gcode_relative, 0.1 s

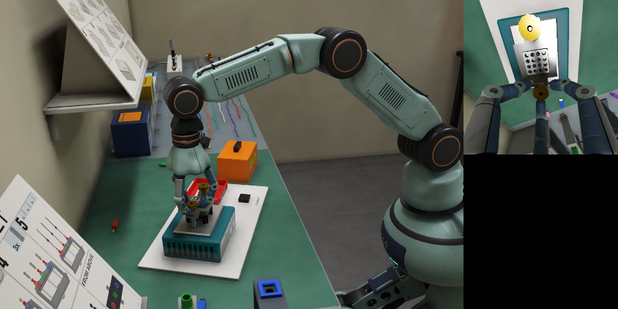R 574 104 945, 0 0 -100, -54 84 0, 35, tips 0 -26 146, 22 13 146, -22 13 146. Base. Camera 558 987 1469, -8 -90 -42, -99 11 -4

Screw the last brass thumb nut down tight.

G91 G1 X0.0 Y0.0 Z0.0 A0.1 B0.1 C12.1 S28.0
